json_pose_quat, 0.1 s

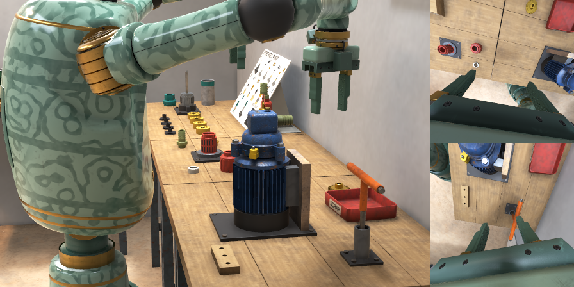R 502 -182 314, -1 0 -100, 92 39 -1, 59. L 408 324 344, 0 0 -100, -2 -100 0, 110. Base. Camera 56 -1556 582, 15 96 -23, 99 -15 -1
{"right": {"position": [0.502, -0.182, 0.314], "rotation": [0.007, -0.554, -0.833, 0.003], "gripper": 0.059}, "left": {"position": [0.408, 0.324, 0.344], "rotation": [0.000, -1.000, 0.008, 0.002], "gripper": 0.110}, "base": [0.000, 0.000, 0.000]}

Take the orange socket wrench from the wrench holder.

{"right": {"position": [0.530, -0.217, 0.278], "rotation": [0.002, -0.656, -0.755, 0.004], "gripper": 0.055}}
